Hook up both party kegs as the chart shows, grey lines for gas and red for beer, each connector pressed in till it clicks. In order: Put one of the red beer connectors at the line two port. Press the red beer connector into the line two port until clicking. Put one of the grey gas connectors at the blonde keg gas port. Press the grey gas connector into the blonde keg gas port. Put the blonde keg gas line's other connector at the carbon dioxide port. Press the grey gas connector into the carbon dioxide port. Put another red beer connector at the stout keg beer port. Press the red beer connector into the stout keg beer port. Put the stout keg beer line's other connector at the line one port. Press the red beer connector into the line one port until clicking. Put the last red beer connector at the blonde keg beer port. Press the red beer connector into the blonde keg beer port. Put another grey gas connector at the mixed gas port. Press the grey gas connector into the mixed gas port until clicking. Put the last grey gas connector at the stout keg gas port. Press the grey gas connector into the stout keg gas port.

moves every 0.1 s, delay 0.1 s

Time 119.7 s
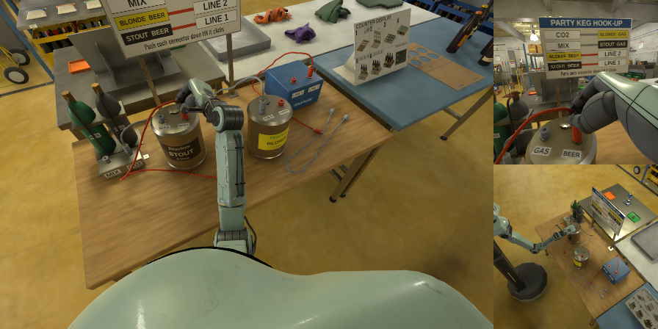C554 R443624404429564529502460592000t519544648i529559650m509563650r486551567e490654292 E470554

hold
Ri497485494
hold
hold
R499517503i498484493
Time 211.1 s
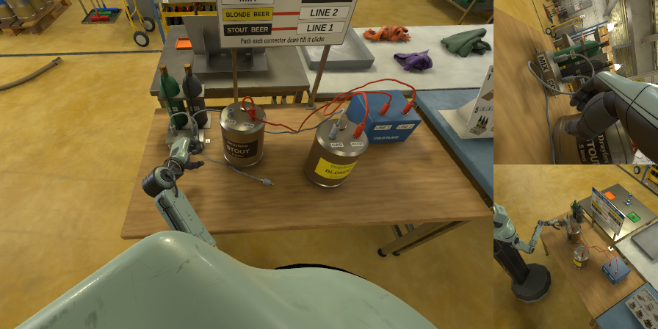C554 R453671381549576543468470590034t519529649i531583650m508583650r487549580e489662264 E549554

R555509478493515506500
R556508479492516507500
R557508481492517508500
R558507486493518509500
R559506490493518510500
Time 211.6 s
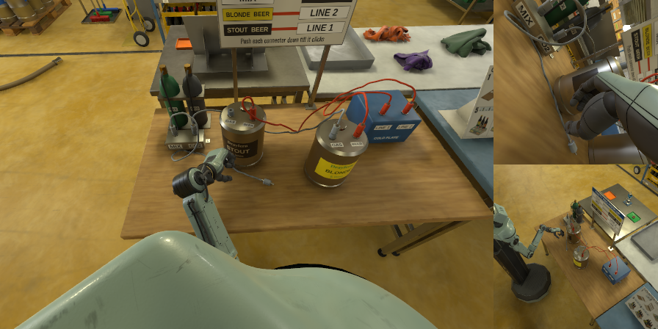C554 R485676367545588516501482598034t519529649i531583650m508583650r487549580e499665257 E549554

R558504495495518512500
R556503500497518512500
R548502505498515510500
R538502508499512508500
R526504508500509505500
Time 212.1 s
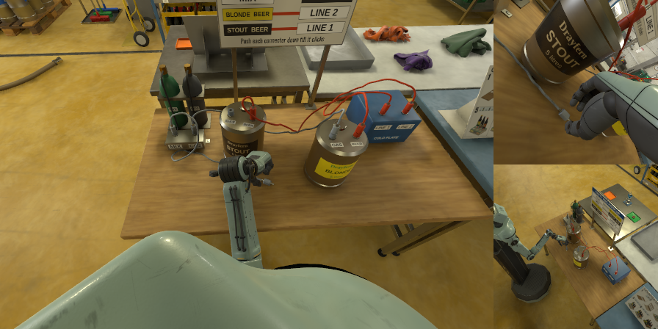C554 R514679364526596497534494594034t519529649i531583650m508583650r487549580e505664261 E549554

R516506507501506503500
R507504504
R502501501
hold
hold
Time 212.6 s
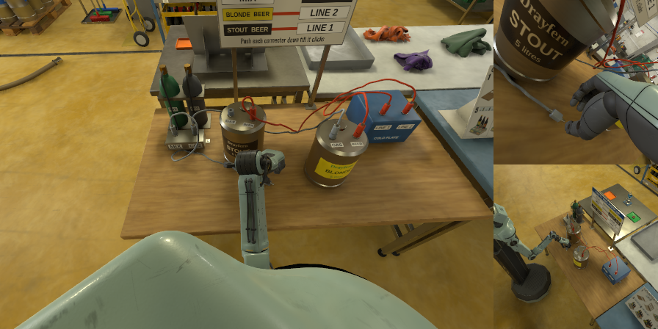C554 R522681366520598495543496590034t519529649i531583650m508583650r487549580e507664263 E549554

R498506502499499499500
R496512504499499498500
R495518505499499498500
R496521504500499498500
R498521502500499499500
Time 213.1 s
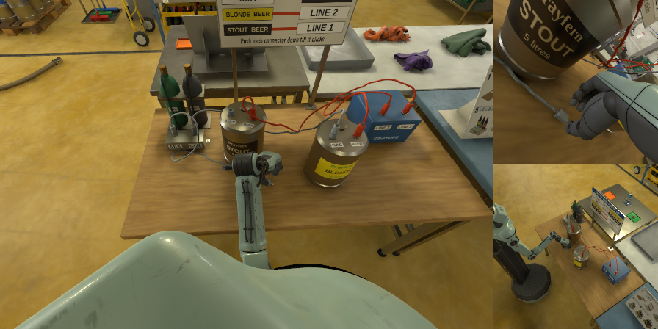C554 R521687368523597493542496591034t519529649i531583650m508583650r487549580e506664263 E549554

R499518501t500502500i500499500m500499500
R500514501t500504499r500500499
R500510500t501512497i499495499m500495498r500500497
R500505499t500501500i499500500m501500500r500499500
Rt500506499i499497499m500497499r500500499
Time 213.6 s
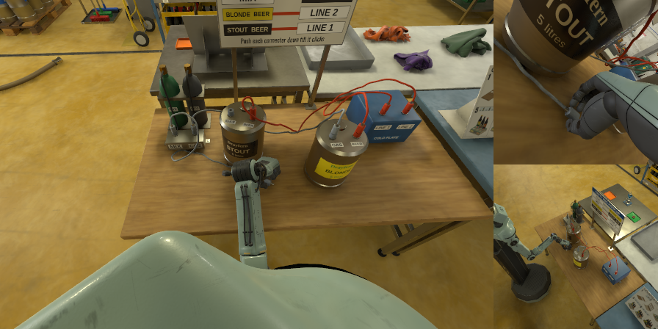C554 R520695369523597493541496591027t520534648i531581650m508581649r487549579e506664261 E549554

R500501500t501511498i500494499m500495499r500500497
Rt500498501i501501501m500500501r500500501
R500500500
Rt500503499i500499500m500498500r500500501
Rt501517495i499493498m500492497r500500497
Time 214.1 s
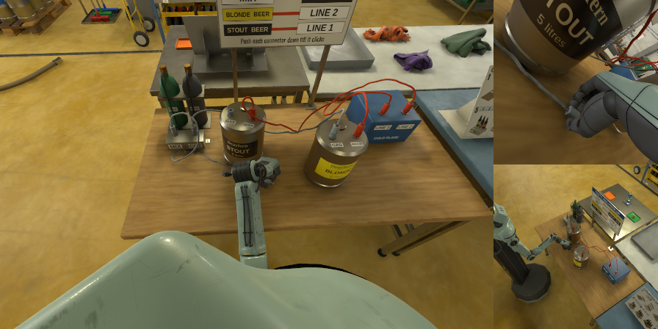C554 R520695369523597494541496591024t520536648i531579650m508580650r487548579e506664261 E549554

Rt502524492i499489497m499488496
Rr500500496
Rt502518494i499489497m499490496r500500497
Rm500490496r500500497
Rt502519493r500501497
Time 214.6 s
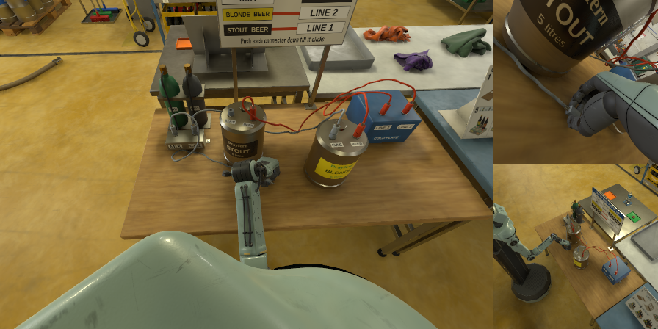C554 R520695369523597494541496591015t520542647i530577649m508576649r487548574e506664261 E549554

Rm500490496r500501497
hold
R500499500r500501497
R498491499500500499500
R495481498501501499500
R488472496503503499500r500502498
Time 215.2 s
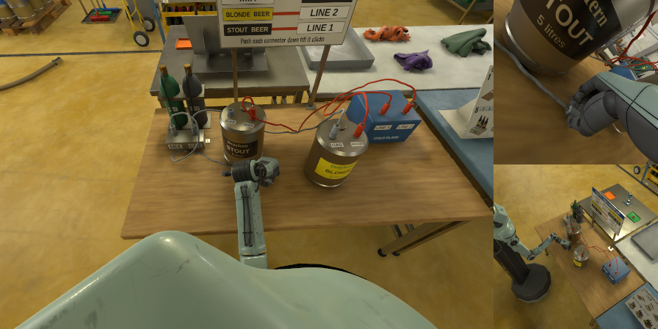C554 R520694368524597494541496591015t520542647i531577649m508576649r487550569e506664261 E549554

R480466493506505498500
R470462491511509497500
R462460490516513498500
R460460493520515501500
R463463496522516503500
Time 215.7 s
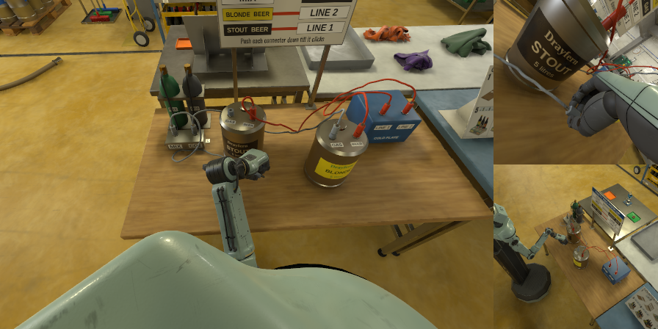C554 R509677365527596505550482584015t520542647i531577649m508576649r487552567e502664260 E549554

R468466500522517504500
R471468503523516506500
R473469506523515507500
R476470508523515507500
R479471510523515508500
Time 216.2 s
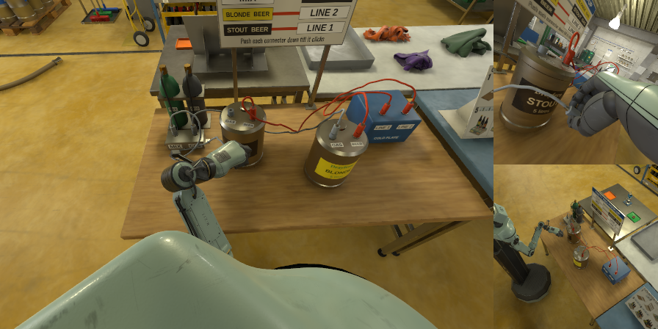C554 R490656367526588540576456547015t520542647i531577649m508576649r487552567e493663263 E549554

R482472512523515508500
R485472514523515508500
R487473516523514508500
R490473518523514508500
R493473520523515508500
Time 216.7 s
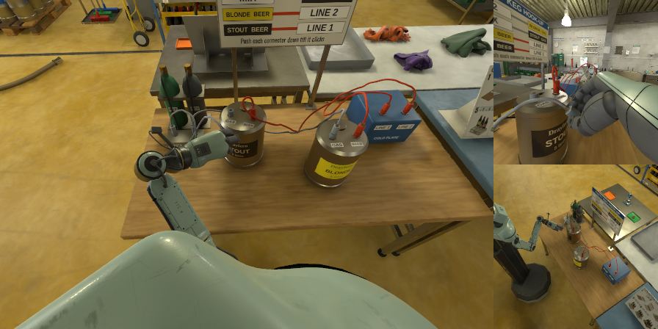C554 R480639375530568567590457503015t520542647i531576649m509576649r487552567e483658272 E549554

R497473523523515507500
R501473526523515507500
R506474528522514506500
R510476528521513505500
R513480526519512504500
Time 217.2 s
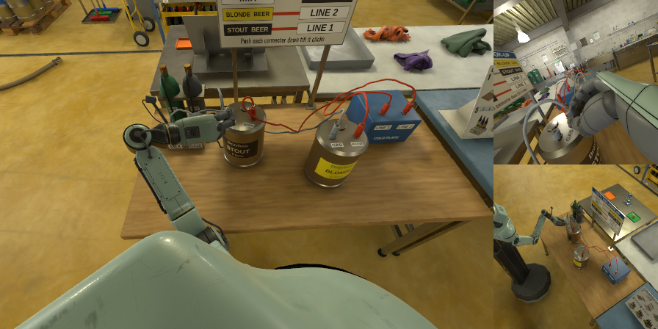C554 R480623389545539580589477462015t520542647i531576649m509576649r487552567e473646288 E549554

R513485522515510503500
R511491518510507502500
R509496513507505501500
R505498506504503501500
R501499502
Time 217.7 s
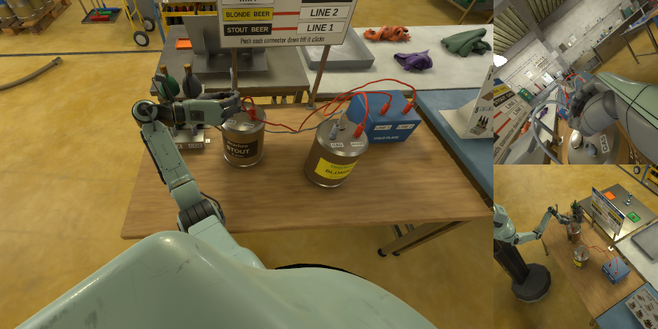C554 R487615400558521579581493442015t520542647i531576649m509576649r487552567e471635301 E549554

hold
hold
R497503503
R494507507501500500500
R492512510502500501500
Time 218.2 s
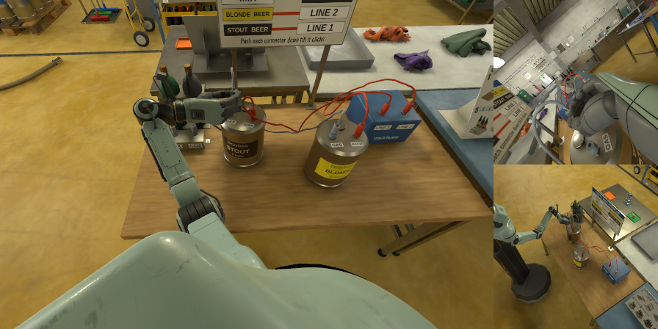C554 R487616401558521579581494442015t520542647i531576649m509576649r487552567e470634303 E549554

R492516510502499501500
R494517507502499501500
R496517504
R498514502501500501500
R499511501
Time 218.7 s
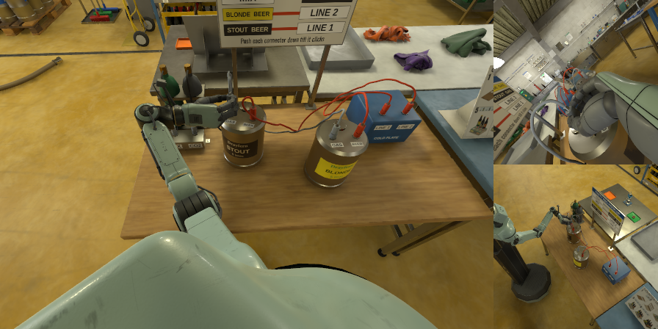C554 R483624406558519579581497442015t520542647i531576649m509576649r487552567e468631305 E549554

R500508500
R500506500
R500505500
R500505500
R500505500
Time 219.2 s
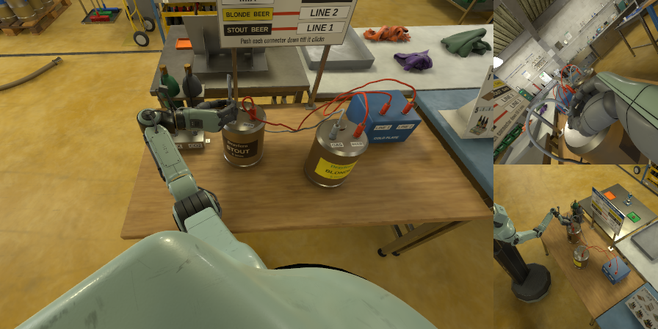C554 R483629406558518580581498442015t520542647i531576649m509576649r487552567e468631305 E549554

R500504500
R500504500
hold
hold
R500505500
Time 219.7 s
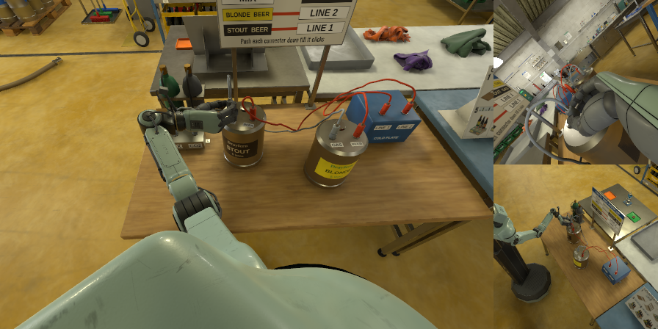C554 R483630406558518580581498442015t521542647i531576649m509576649r487552567e468631305 E549554

R500507500
hold
hold
hold
R501499500
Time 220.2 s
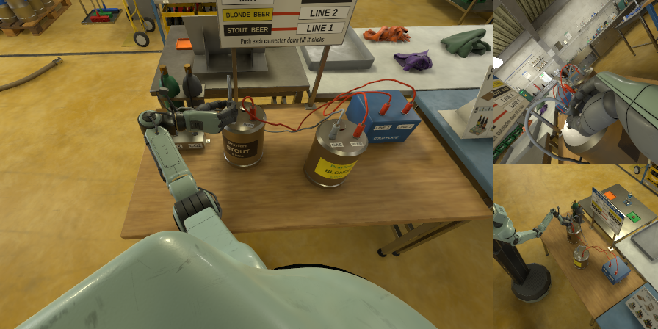C554 R483630406558518580581498442015t522542647i531577649m509576649r487552567e468631305 E549554

R501492500
R501492502
R501496502
R501502500
R501505500
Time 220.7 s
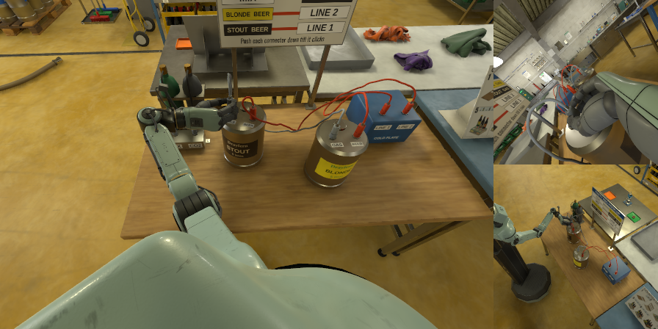C554 R483628407558519580581498442015t521542647i531576649m509576649r487552567e468631305 E549554

R500506500
R500506500
hold
hold
hold
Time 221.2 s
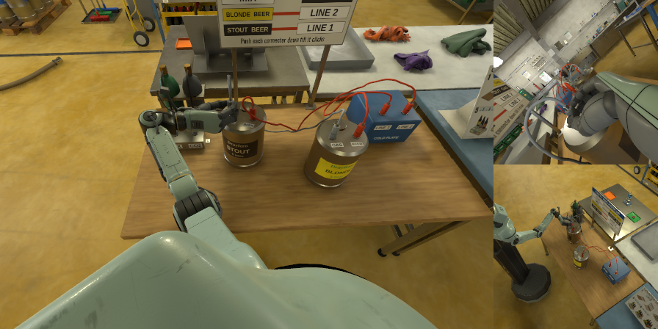C554 R483630407558518580581498442015t521542647i531576649m509576649r487552567e469631305 E549554

R500503500t501525490i498486495m499487495
R500506500t501527489i498485495m499486494
R500506501
R500507501
hold
hold
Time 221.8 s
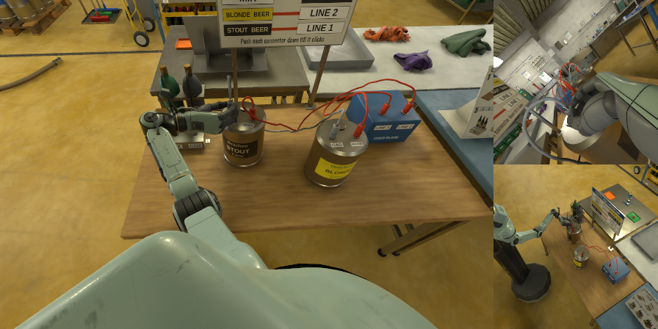C554 R483632407558518580581498442014t521542647i531576649m509576649r487552567e469631305 E549554

hold
hold
R500501500t500515495i499492498m499492498
R501498500498500500500t500501500i500499500m500499500
R502495500493498499500t500499500i500501500m500501500
R502492501488496498500
